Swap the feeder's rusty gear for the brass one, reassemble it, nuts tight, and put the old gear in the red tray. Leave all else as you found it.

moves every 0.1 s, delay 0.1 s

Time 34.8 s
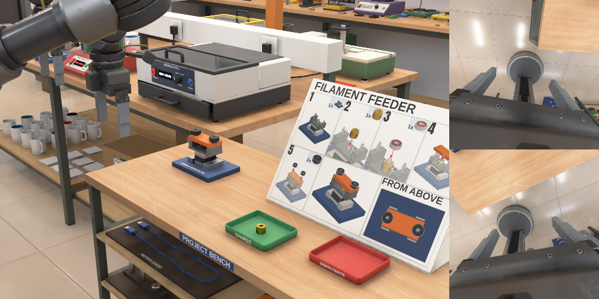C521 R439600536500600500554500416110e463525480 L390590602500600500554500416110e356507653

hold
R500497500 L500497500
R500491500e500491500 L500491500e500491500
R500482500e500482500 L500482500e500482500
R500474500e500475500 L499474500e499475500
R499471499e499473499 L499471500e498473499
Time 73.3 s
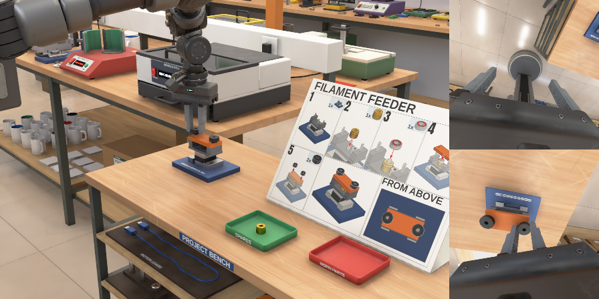C521 R478627608500600500405500532024e481526555 L383570628500600500574500433110e336487668

R500500501500433499500e501503499
R500500501500433500500
R499500501500433500500e500500500
R499500501500433500500
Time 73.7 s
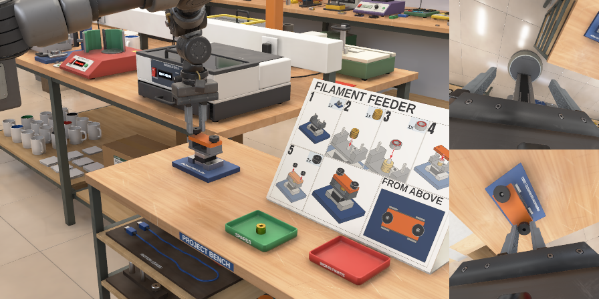C521 R478627608500600500415500448024e481526555 L383570628500600500574500433110e336487668

R499499501500437500500
R499498501500457500500
R499496500500480500500
R499496500
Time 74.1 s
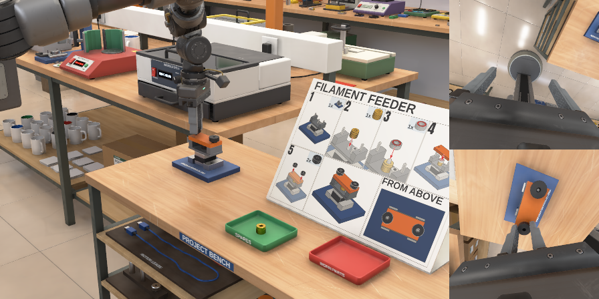C521 R478627608500600500476500403024e480524556 L383570628500600500574500433110e336487668

hold
hold
hold
hold
R500495500500508500500
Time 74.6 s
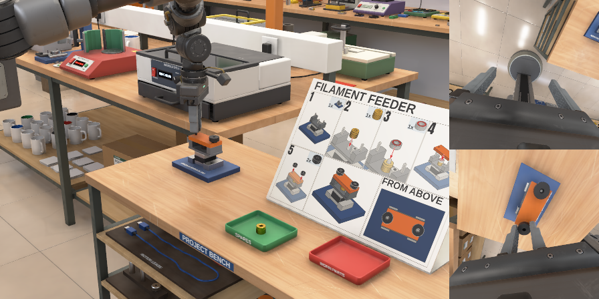C521 R478626608500600500480500402024e480523556 L383570628500600500574500433110e336487668

R499489501500517500500
R493485504500531500500
R484486508500543500500
R472491513500553500500
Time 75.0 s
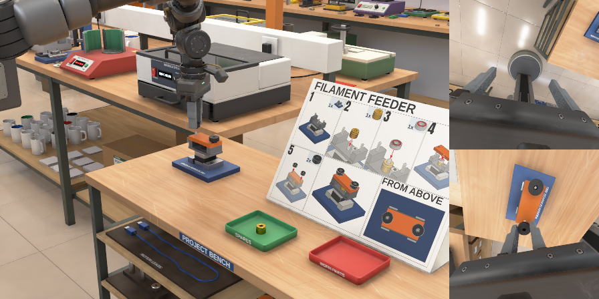C521 R477622609500600500454500411024e480522556 L383570628500600500574500433110e336487668

R464496517500559500500
R461501518500561500500
R463505518500563500500
R471513514500562500500
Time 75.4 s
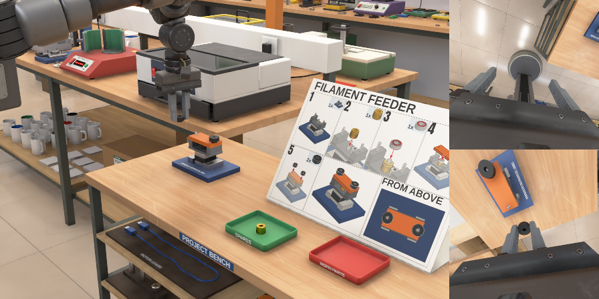C521 R464621615500600500406500467024e477527562 L383570628500600500574500433110e336487668

R479523510500563500500e493524515
R489533505500563500500e495526511
R496540502501563500500e498529506
R499542500501561500500
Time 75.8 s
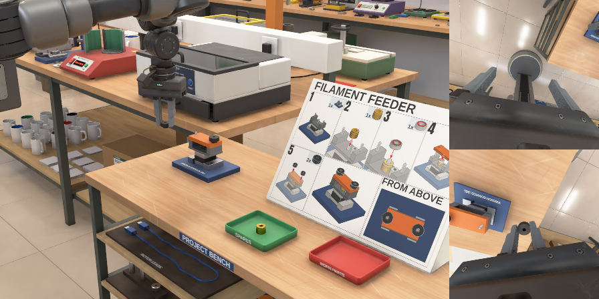C521 R456630619500600499411500546024e475537567 L383570628500600500574500433110e336487667

R501542500501557500500
R500536500500548500500
R500529500500537499500
R500520500500521499500
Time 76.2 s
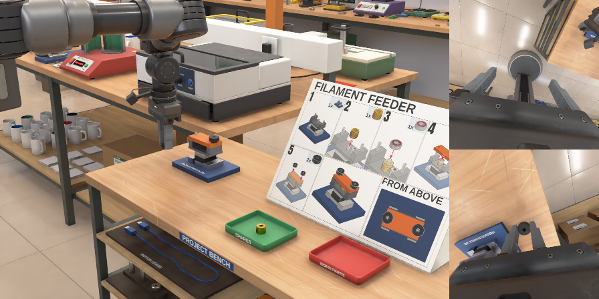C521 R457645619500600500461500592024e474550567 L383570628500600500574500433110e336487668

R500515499500509500500
R500508499
hold
hold
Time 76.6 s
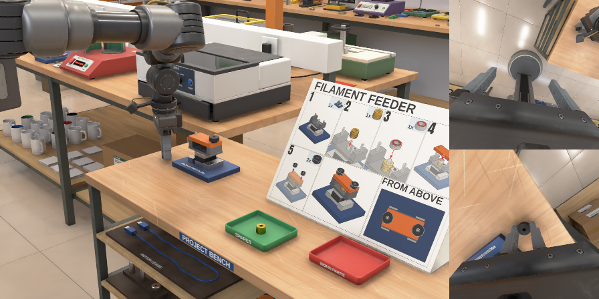C521 R457650619500600500473500596024e474553567 L383570628500600500574500433110e336487668

hold
R500501500500500500516
hold
hold
hold
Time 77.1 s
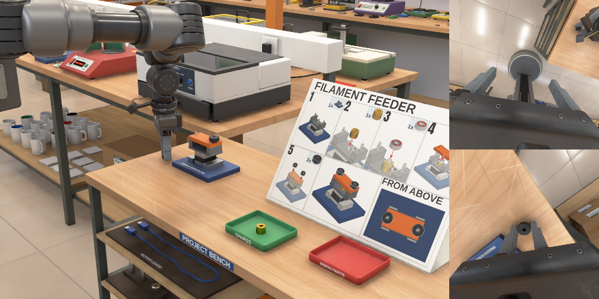C521 R457650619500600500474500596035e474554567 L383570628500600500574500433110e336487668

R500499500500501500500
R499494500500506500500
R500487500500514500500
R500475500500525500500e503486499
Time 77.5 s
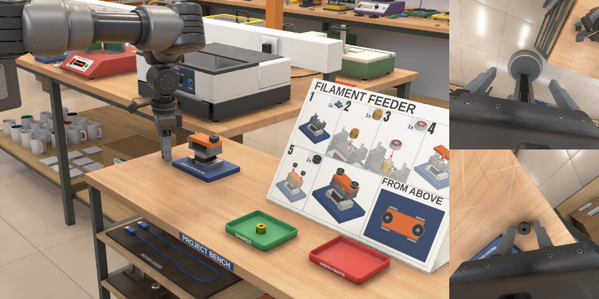C521 R456649619500600500478500598040e474553567 L383570628500600500574500433110e336487668

R500465500500536500500e504473498
R500455500500547500500e503458499
R500450499500554500500e502450498
R504449497500559500500e501448495
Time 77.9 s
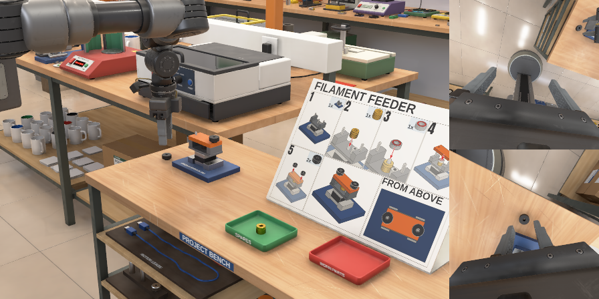C521 R457633619500600501536499593040e476539566 L383570628500600500574500433110e336486668

R509456492500561500500e503456489
R521468485499562500500e509472481
R532482477499561501500e514484474
R541493471500561501500e519493466
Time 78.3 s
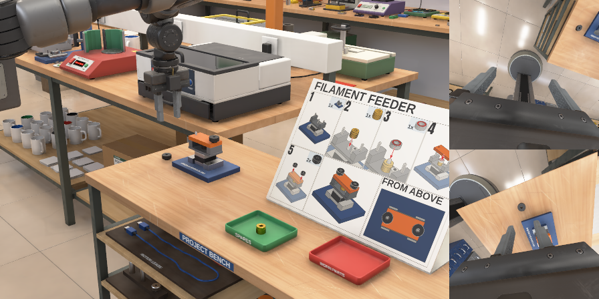C521 R461620615501600500587499549040e477528562 L382570628500600500574499433110e336487668

R545498468500560500500e520499463
R546499466500560500500e520505461
R544499468500559500500e517502462
R539500472500551500500e512498469
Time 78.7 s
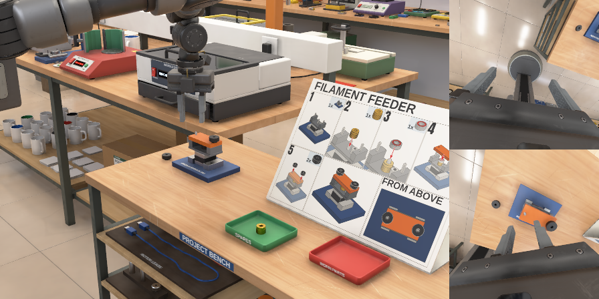C521 R480619602500600500593500464040e486528545 L383570628500600500574500433110e336487668

R532501477500542500500e508499477
R522504484500529500500
R513508490500518500500
R506507496
